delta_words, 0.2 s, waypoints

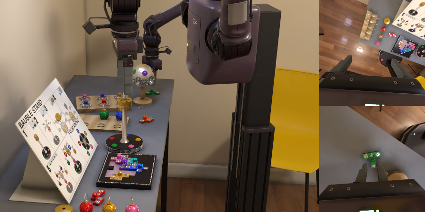R -19 839 2404, 0 100 0, 52 0 -86, 26. L -78 443 1266, 0 100 0, -20 0 98, 110. Base. Camera 899, 1 37 93, 100 -2 0

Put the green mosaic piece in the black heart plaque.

R right 1 down 15 away 1 tipaway 0 L left 1 B500500500
